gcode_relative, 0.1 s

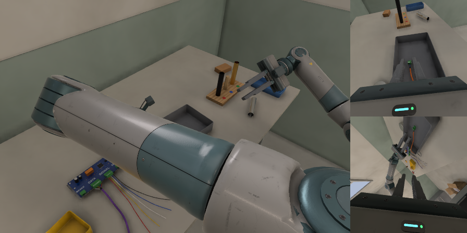R 642 29 249, -32 90 -29, -63 -43 -65, 23. L 714 286 65, 42 -66 -63, -84 -54 0, 27. Camera 12 425 759, 72 -17 -67, -20 -98 3

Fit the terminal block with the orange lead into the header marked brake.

T2 G91 G1 X-0.2 Y-0.1 Z-0.9 A0.0 B-0.4 C-0.3 S26.6
